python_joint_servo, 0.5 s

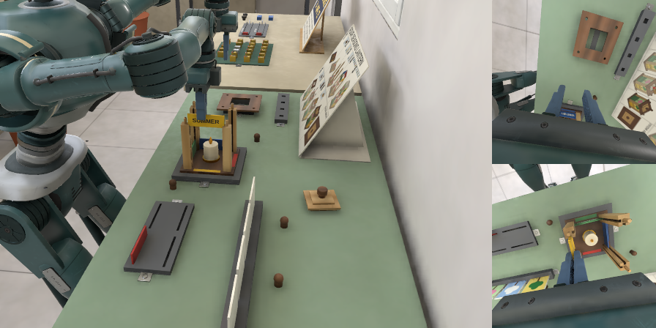R joints 103 13 -92 106 -77 88 -88, 354 21 171, -2 0 -100, 0 100 0, 3. L joints 120 79 -101 123 -75 102 -45, 342 336 215, 0 0 -100, 100 1 0, 34. Torso joints 403. Base. Camera 564 -963 621, -9 86 -51, 99 11 1
right.servo_j([1.794, 0.230, -1.598, 1.845, -1.339, 1.532, -1.530])
right.gripper.move(0.003)
left.servo_j([2.098, 1.371, -1.770, 2.140, -1.312, 1.782, -0.779])
left.gripper.move(0.034)
torso.move(0.403)
base.move(0.000, 0.000, 0.000)

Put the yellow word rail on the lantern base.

right.servo_j([1.685, 0.219, -1.715, 1.865, -1.482, 1.421, -1.516])
right.gripper.move(0.000)
left.servo_j([2.095, 1.372, -1.772, 2.142, -1.315, 1.778, -0.779])
torso.move(0.405)
